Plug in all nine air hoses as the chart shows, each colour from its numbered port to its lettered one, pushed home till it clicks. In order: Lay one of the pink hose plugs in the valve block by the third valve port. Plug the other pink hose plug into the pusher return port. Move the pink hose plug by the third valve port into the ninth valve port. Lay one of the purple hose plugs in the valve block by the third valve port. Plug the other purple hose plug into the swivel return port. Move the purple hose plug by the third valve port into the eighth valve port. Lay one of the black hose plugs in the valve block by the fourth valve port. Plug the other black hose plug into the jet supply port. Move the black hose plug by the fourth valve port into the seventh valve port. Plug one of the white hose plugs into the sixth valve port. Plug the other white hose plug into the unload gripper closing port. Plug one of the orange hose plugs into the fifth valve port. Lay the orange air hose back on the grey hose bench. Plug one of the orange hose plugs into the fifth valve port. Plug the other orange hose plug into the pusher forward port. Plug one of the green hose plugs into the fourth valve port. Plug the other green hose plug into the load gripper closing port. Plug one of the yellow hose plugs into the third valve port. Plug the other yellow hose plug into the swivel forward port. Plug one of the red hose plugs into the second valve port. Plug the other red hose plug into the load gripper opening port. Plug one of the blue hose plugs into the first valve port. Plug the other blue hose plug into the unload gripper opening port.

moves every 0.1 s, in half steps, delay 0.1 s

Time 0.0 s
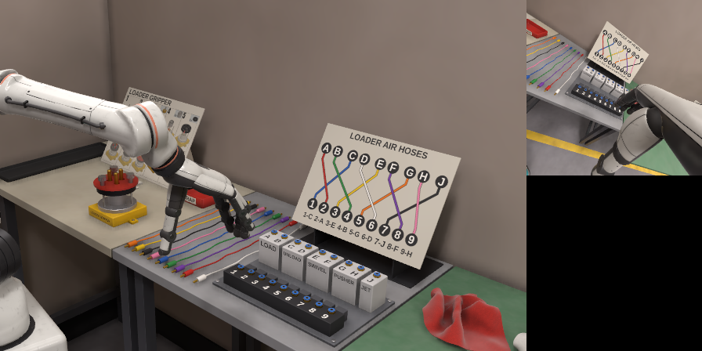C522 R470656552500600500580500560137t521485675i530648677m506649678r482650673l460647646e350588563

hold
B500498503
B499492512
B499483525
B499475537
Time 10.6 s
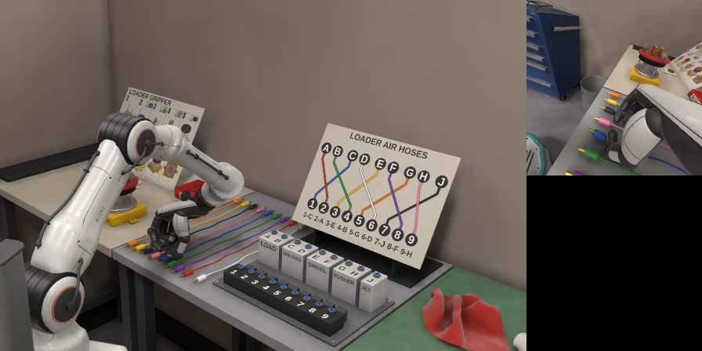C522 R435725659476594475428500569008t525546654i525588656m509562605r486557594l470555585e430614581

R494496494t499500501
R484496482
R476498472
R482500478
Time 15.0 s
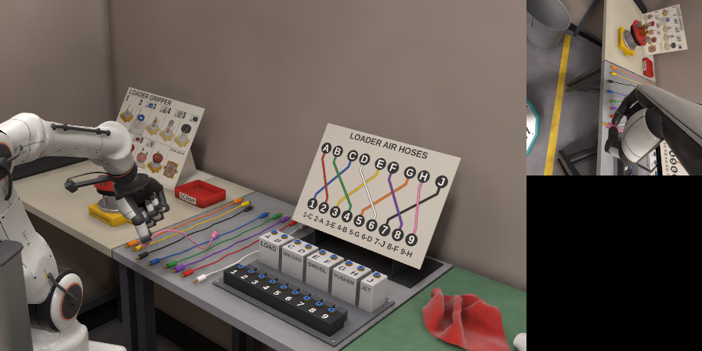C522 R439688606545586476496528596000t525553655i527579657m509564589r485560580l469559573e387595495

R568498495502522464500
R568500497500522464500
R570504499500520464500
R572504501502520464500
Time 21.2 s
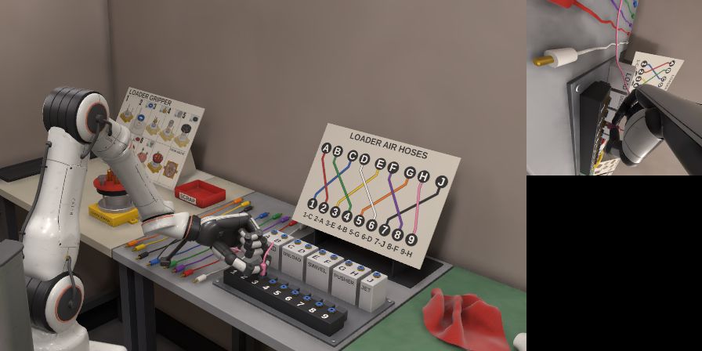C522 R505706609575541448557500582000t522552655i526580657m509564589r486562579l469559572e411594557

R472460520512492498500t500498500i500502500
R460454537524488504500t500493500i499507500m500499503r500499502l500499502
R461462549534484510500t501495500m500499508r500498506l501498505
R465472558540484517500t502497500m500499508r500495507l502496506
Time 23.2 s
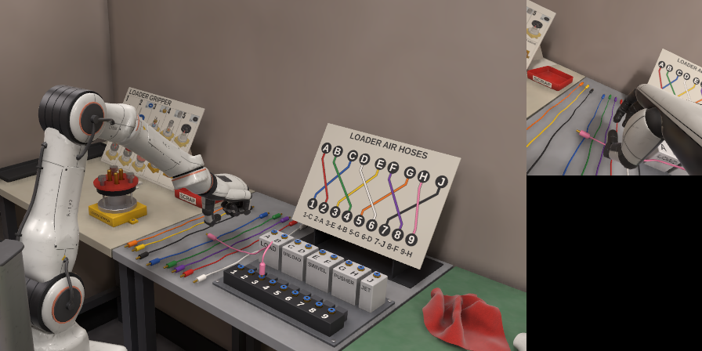C522 R475703673493594533572482567008t524546655i525588656m509561605r486557594l470556585e414594555

R494556530494506528500
R498558518494504520500
R498550508494502510500
R500532502
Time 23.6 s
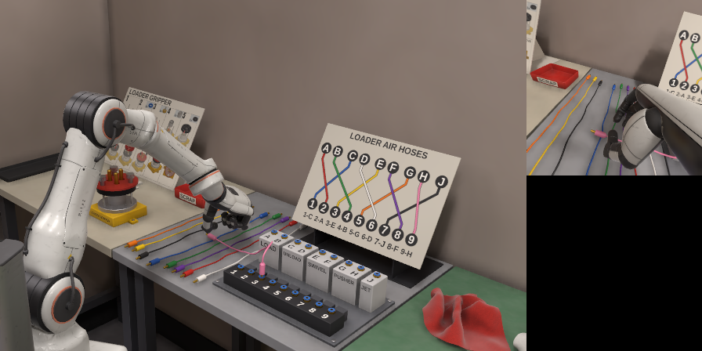C522 R473715680476593529576499566008t524546655i525588656m509561605r486557594l470556585e421600565

R498512500500500500500
R500500498
hold
R500498498
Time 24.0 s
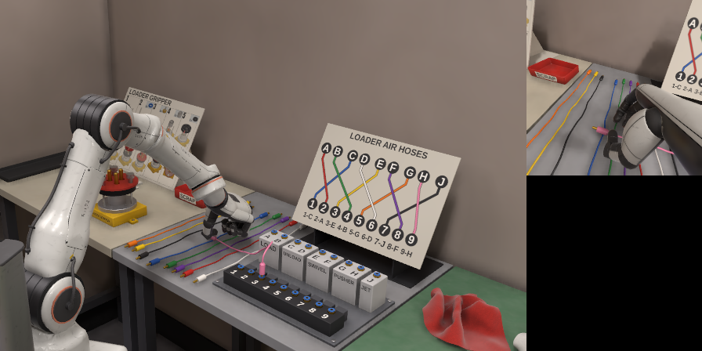C522 R473718680476593528576500566008t524546655i525588656m509561605r486557594l470556585e421600566

R498494498502500500500
R496488498506500498500
R494488498508502496500
R494492498506502494500
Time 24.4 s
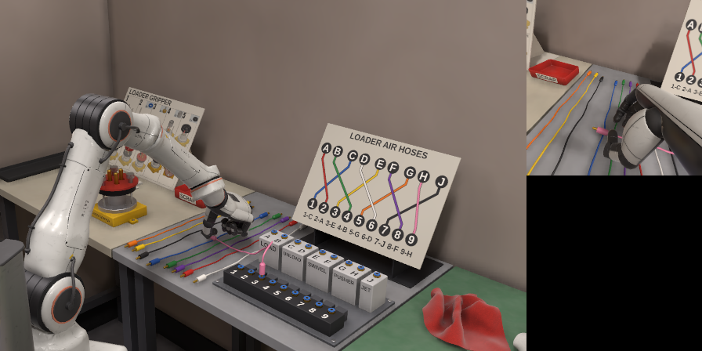C522 R473716680477592531576497565008t524546655i525588656m509561605r486557594l470556585e420599565

R496496500504502494500
R496498500504502494500
R496498498502504494500
R496498498502504494500
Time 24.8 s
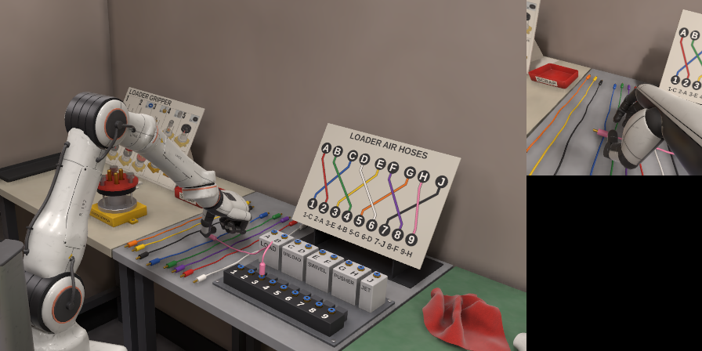C522 R472716680481592533577492564008t524546655i525588656m509561605r486557594l470556585e419599564

R496496498500502494500
R498498498498502494500
R498496500498502496500
R498498500498502498500
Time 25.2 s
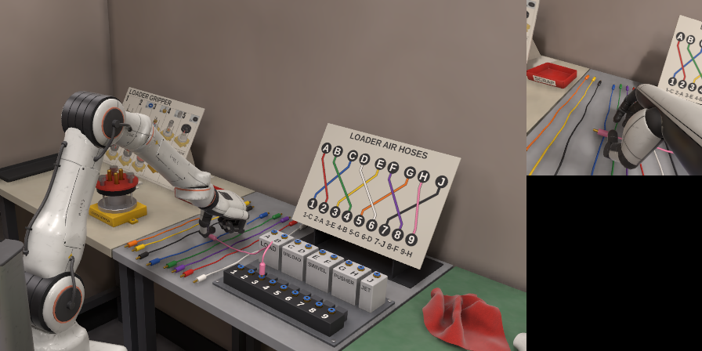C522 R472716680486593533578490562008t524546655i525588656m509561605r486557594l470556585e418598564

R498498498498502498500
R498498498496502498500
R498496500494502500500
R500498500492502504500e502500504
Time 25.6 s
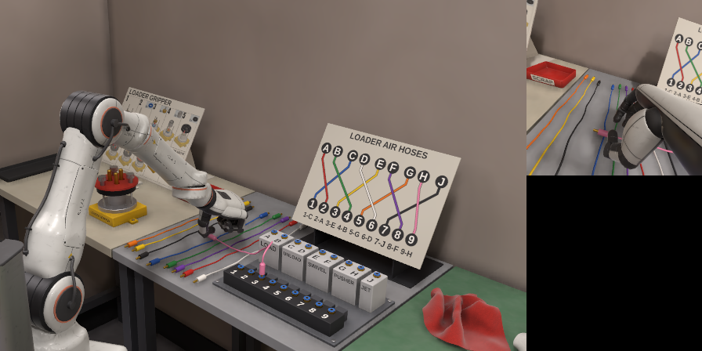C522 R472716680488594532578489561008t524546655i525588656m509561605r486557594l470556585e417597565

R500496502492502506500
R496496498490500508500
R494480502492498512500
R488494498492496516500
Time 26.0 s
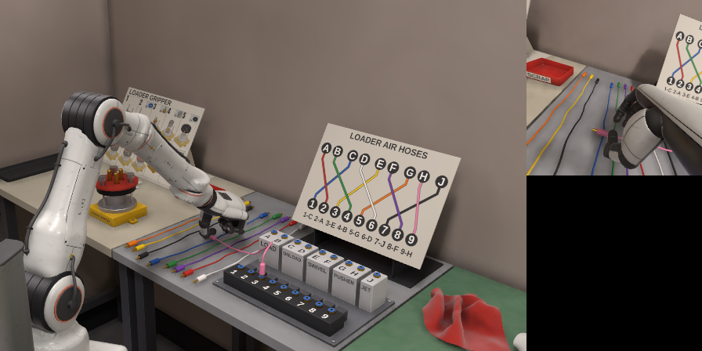C522 R473716680489595530580491559008t524546655i525588656m509561605r486557594l470556585e417599565

R486496502494492520500
R486494504498490522500
R486494506502488524500
R484496508504488522500
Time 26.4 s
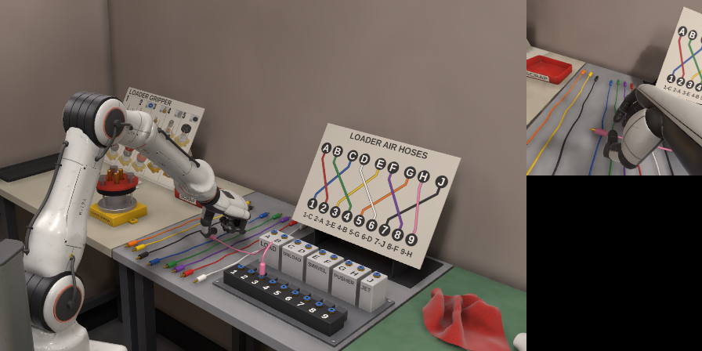C522 R473717679482595526580499560008t524546655i525588656m509561605r486557594l470556585e419599566

R484498510508488520500
R488498510508490516500
hold
hold
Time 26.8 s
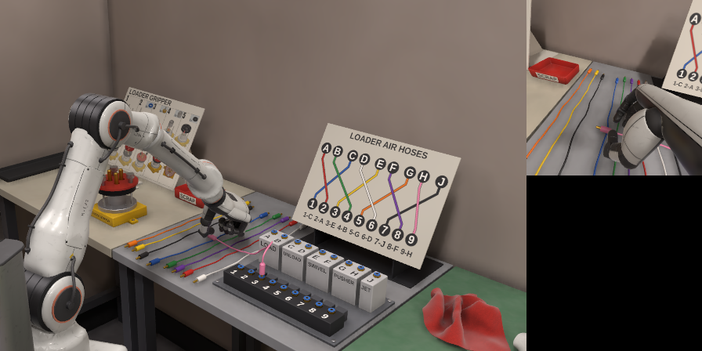C522 R470718681470591527576506565008t524546655i525588656m509561605r486557594l470556585e421601567

hold
hold
R498502498500500498500
R496506500500498498500
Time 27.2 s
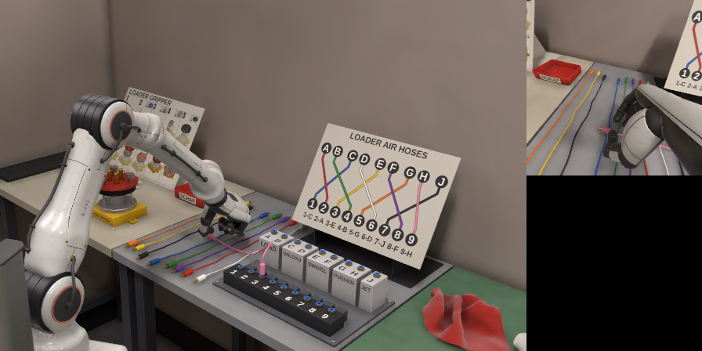C522 R470717681470591528576505565008t524546655i525588656m509561605r486557594l470556585e421600566

R496508502502496498500
R496508502502496496500
R496508500502496496500
R494508500502496496500
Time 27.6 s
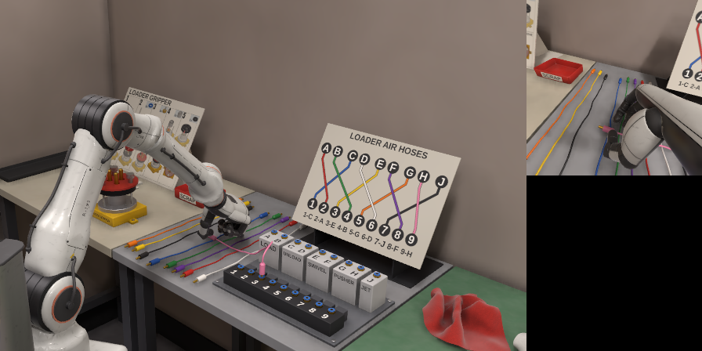C522 R469719681471592527574503567008t524546655i525588656m509561605r486557594l470556585e422601568

R496508500502496496500
R494508502502496498500
R496508502500496498500
R498510500500498498500
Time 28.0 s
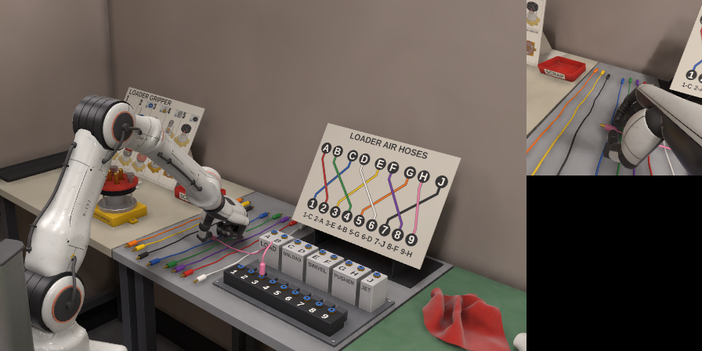C522 R468722682473592527572501570008t524546655i525588656m509561605r486557594l470556585e422602569

R500508498
R500508496
R500506498
R500508498
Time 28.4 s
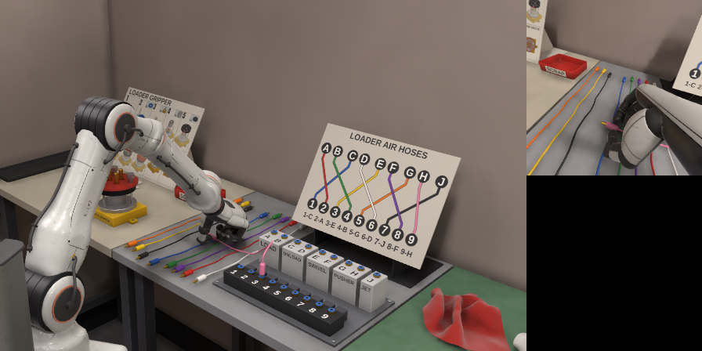C522 R468724682473592527571500570008t524546655i525588656m509561605r486557594l470556585e423603570

R500508500
R500498498
hold
hold
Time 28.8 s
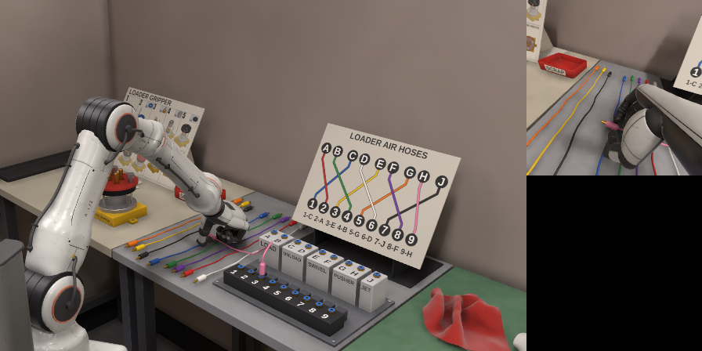C522 R469725682473592527571500570008t524546655i525588656m509561605r486557594l470556585e423603570

hold
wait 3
Rt500505500i501495500
hold
R498498500t500500499
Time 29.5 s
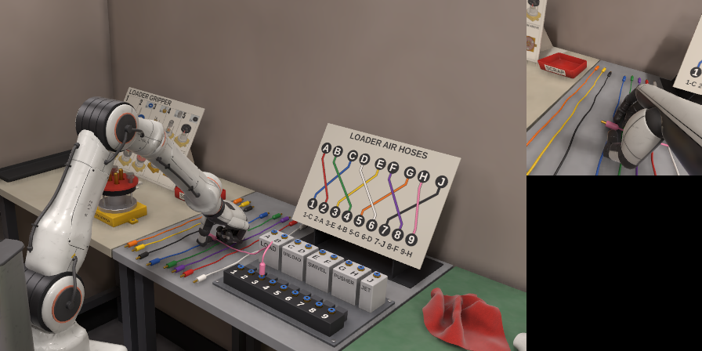C522 R469725682473592527571500570006t524547655i525586657m509561605r486557594l470556585e423603570

Rt500498500i500495500
Ri500495500
Ri500495500
Ri501495500
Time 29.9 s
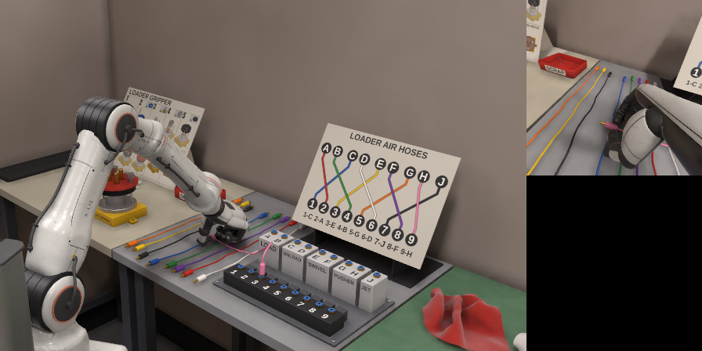C522 R468725682473592527571500570004t524546655i526581657m509562605r486557594l470556585e423603570

R500498498i501495500
Ri501494500
Rt501509497i501494496r500500499l500500499
Rt502520492i503485490m500500496r500500496l500500496
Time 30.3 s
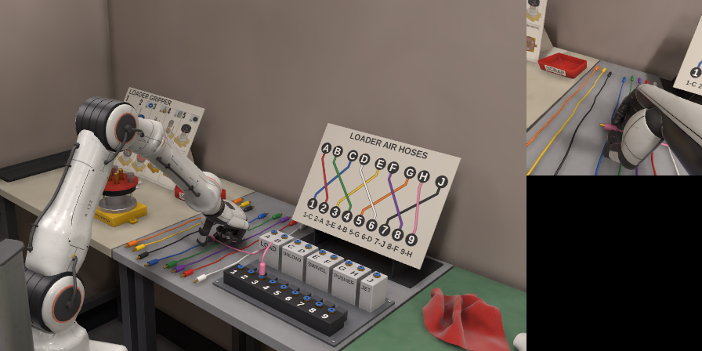C522 R469725682473592527571500570003t524545655i527577658m509562605r486557594l470556585e423603570

Rt504528486i505478484l501500496
Rt504528486i504476484m500500495r500500496l501501496
Rm500500495r500500496l501501496
R500496498i505476484r500500496
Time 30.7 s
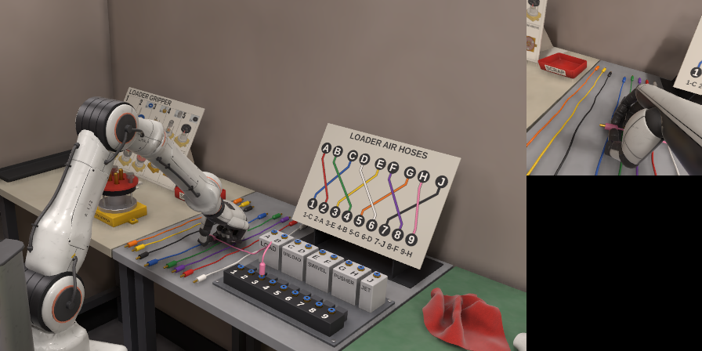C522 R468725682473592527571500570000t523549654i526577656m509562600r486557589l470556580e423603570

Rm500500496r500501496l500501497
R502480494502502498500m500500496r500501496l500501497
R508454486506502496500
R522430474506502490500m500500496r499501496l500501497
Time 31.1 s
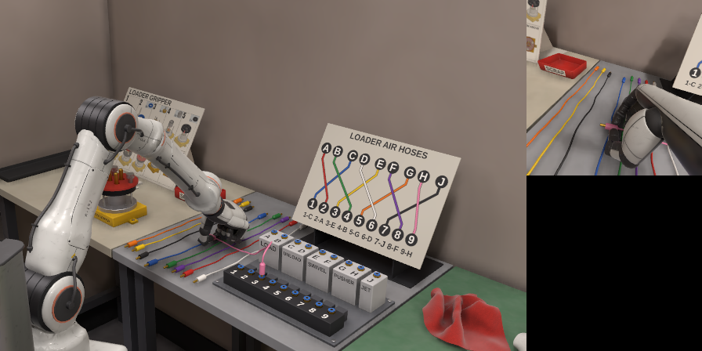C522 R469722682474592529572498569000t523549654i526577656m509562594r486558584l470558576e421600567

R537424460504502482500
R555422451504502474500m500501497r499502498l500501498
R569426441500504466500
R565440445498504468500m500502498r500502499l500501499
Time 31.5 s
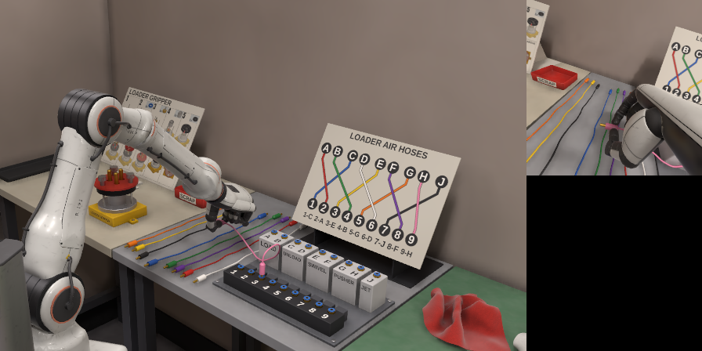C522 R480705673490594532572484568000t523549654i526577656m509562590r486559581l469559573e416594554

R553458455496502472500
R546474461494502476500
R546474463494502476500
R546474463492502476500
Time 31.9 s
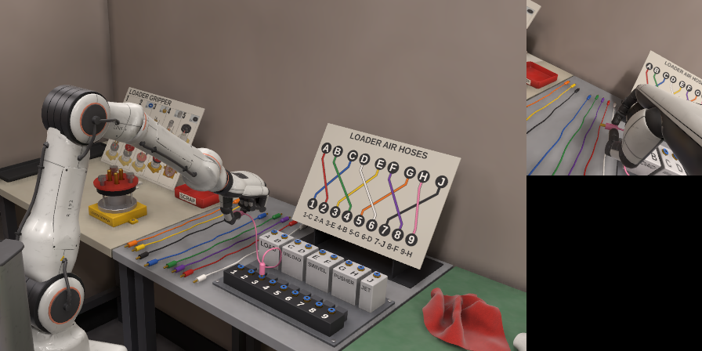C522 R492695664510595530569472567000t523549654i526577656m509564589r486560580l469560572e413592548

R546474461490502476500
R546476461488504476500
R551472455486506472500
R563466445480506466500
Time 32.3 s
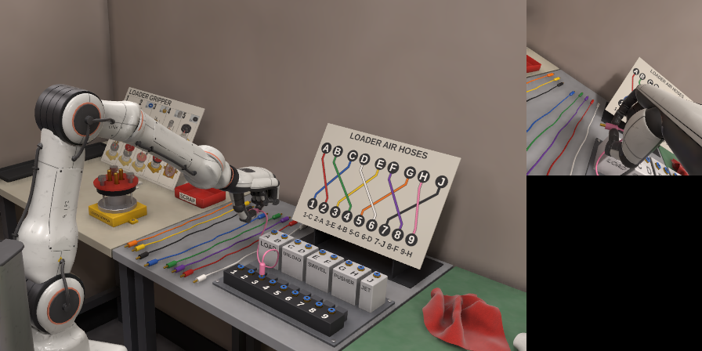C522 R504689655528593522564464568000t523549654i526577656m509564589r486560580l469560572e411591545

R571464437476506464500
R575466433472508462500
R575470431470508464500
R573472433468510466500
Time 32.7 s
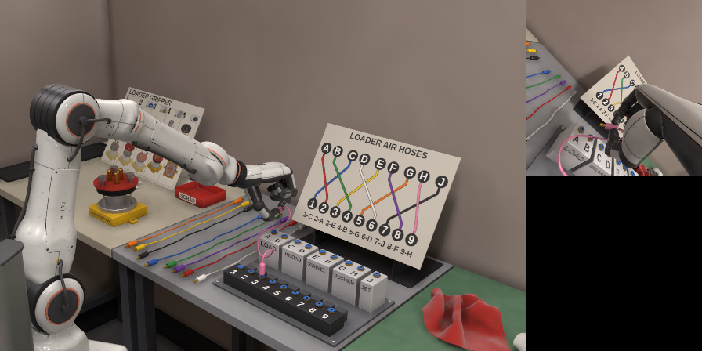C522 R521682641552585504558461572000t523549654i526577656m509564589r486560580l469560572e410590543

R575474431466512468500
R573478429464512472500
R573480427464514474500
R575482425464516476500
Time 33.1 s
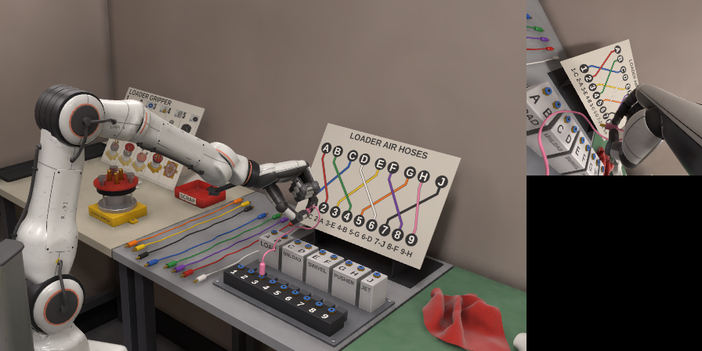C522 R538676624569570479556468577000t523549654i526577656m509564589r486560580l469560572e414591545

R579486425464518478500
R581490427466518482500
R581510437466516486500
R573534459468512492500
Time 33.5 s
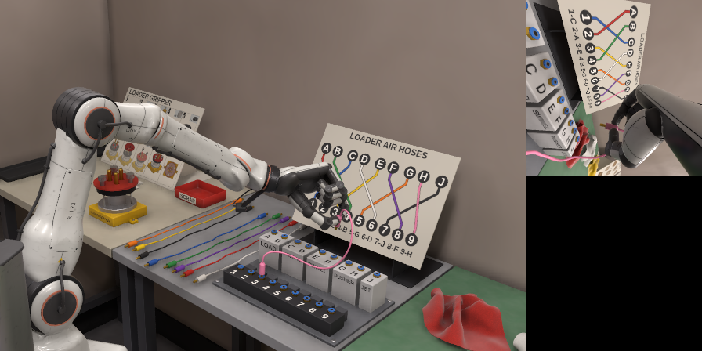C522 R556672606573550453562481576000t523549654i526577656m509564589r486560580l469560572e423595550

R554558483470508498500
R528572504474504500500
R508568512484500502500
R500558510490498504500
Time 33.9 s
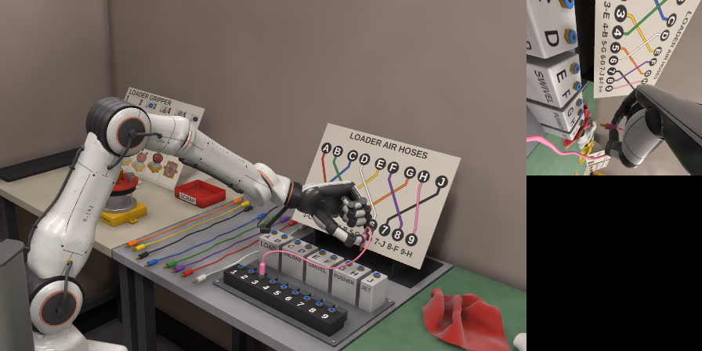C522 R566685602570539440566497575000t523549654i526577656m509564589r486560580l469560572e434602559

R498534502
R498514500
hold
hold
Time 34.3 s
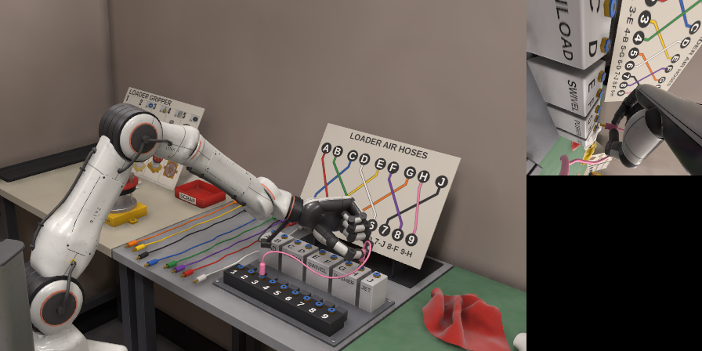C522 R567691603569539439566500575000t523549654i526577656m509564589r486560580l469560572e436604561

hold
hold
hold
R496498498
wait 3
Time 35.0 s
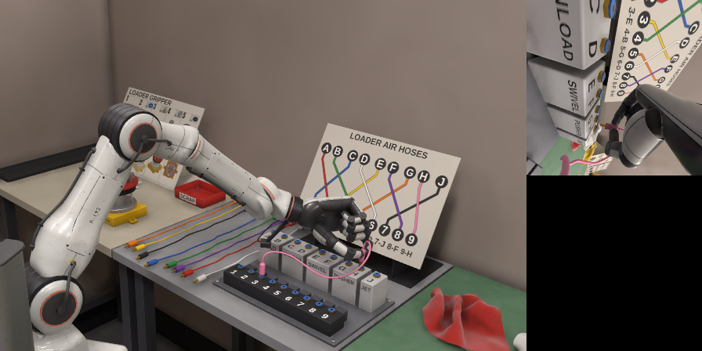C522 R566691603570539440566500575000t523549654i526577656m509564589r486560580l469560572e436604561

R498498500508500494500
R500498500514500488500
R502498500516500486500
R502498500514500488500
